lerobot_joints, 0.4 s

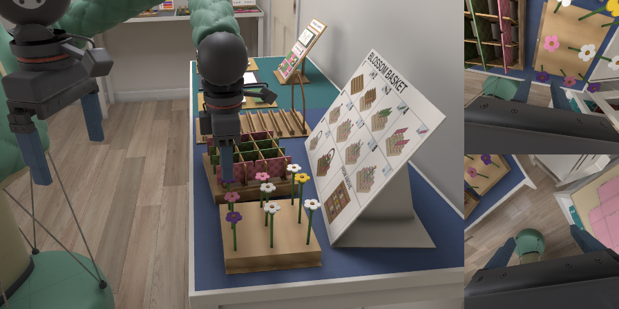R joints -21 131 29 115 126 -77 38, 645 -362 266, 0 0 -100, 0 -100 0, 110. L joints 116 10 -113 86 117 -75 87, 793 -134 130, 0 0 -100, 35 -94 0, 38. Torso joints 486. Camera 985 -756 516, -24 84 -48, 96 26 -3
{"right_j1.pos": -20.6, "right_j2.pos": 130.7, "right_j3.pos": 29.4, "right_j4.pos": 114.5, "right_j5.pos": 125.6, "right_j6.pos": -77.3, "right_j7.pos": 38.4, "right_grip.pos": 100, "left_j1.pos": 115.7, "left_j2.pos": 10.2, "left_j3.pos": -113.4, "left_j4.pos": 85.9, "left_j5.pos": 117.1, "left_j6.pos": -74.9, "left_j7.pos": 87.3, "left_grip.pos": 35, "t1.pos": 486.4}

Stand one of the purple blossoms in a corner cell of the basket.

{"right_j1.pos": -20.6, "right_j2.pos": 130.7, "right_j3.pos": 29.5, "right_j4.pos": 114.5, "right_j5.pos": 125.6, "right_j6.pos": -77.3, "right_j7.pos": 38.4, "right_grip.pos": 100, "left_j1.pos": 115.5, "left_j2.pos": 10.2, "left_j3.pos": -113.4, "left_j4.pos": 86.0, "left_j5.pos": 116.9, "left_j6.pos": -74.7, "left_j7.pos": 87.4, "left_grip.pos": 35, "t1.pos": 486.3}
